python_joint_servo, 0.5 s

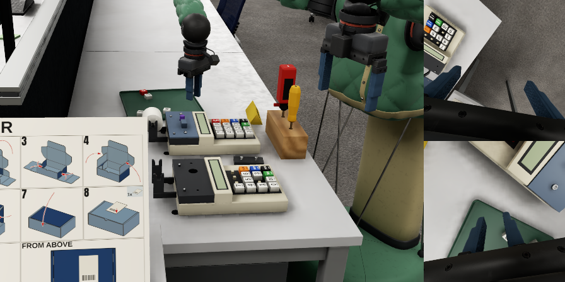R joints 104 59 -113 128 -91 77 -46, 598 -251 86, 0 0 -100, 92 40 0, 30. L joints 109 67 -91 103 -79 105 -143, 715 466 354, 0 0 -100, 0 100 0, 110. Torso joints 522. Base. Camera 1479 1145 711, -51 -74 -43, -84 55 5
right.servo_j([1.820, 1.028, -1.978, 2.237, -1.592, 1.335, -0.799])
right.gripper.move(0.030)
left.servo_j([1.910, 1.172, -1.585, 1.796, -1.376, 1.826, -2.493])
left.gripper.move(0.110)
torso.move(0.522)
base.move(0.000, 0.000, 0.000)

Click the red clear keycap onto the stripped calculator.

right.servo_j([1.841, 1.234, -1.999, 2.157, -1.595, 1.374, -0.862])
left.servo_j([1.908, 1.172, -1.586, 1.796, -1.378, 1.824, -2.494])
torso.move(0.524)
